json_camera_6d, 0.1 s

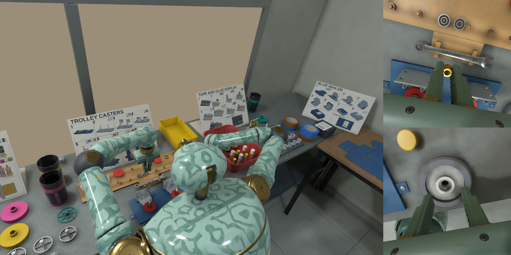R 81 236 1147, -11 81 58, 84 -24 49, 41. L -214 200 1095, -10 81 57, 83 -25 50, 12. Base. Camera 926, 10 -81 -58
{"right": {"position": [0.081, 0.236, 1.147], "rotation": [-0.540, -0.539, 0.647, 0.835, -0.245, 0.493], "gripper": 0.041}, "left": {"position": [-0.214, 0.200, 1.095], "rotation": [-0.550, -0.526, 0.649, 0.829, -0.247, 0.502], "gripper": 0.012}, "base": [0.000, 0.000, 0.000]}

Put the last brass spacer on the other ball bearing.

{"right": {"position": [0.081, 0.236, 1.146], "rotation": [-0.539, -0.539, 0.647, 0.835, -0.245, 0.492], "gripper": 0.041}, "left": {"position": [-0.202, 0.226, 1.054], "rotation": [-0.551, -0.519, 0.653, 0.828, -0.245, 0.504], "gripper": 0.000}, "base": [0.000, 0.000, 0.000]}
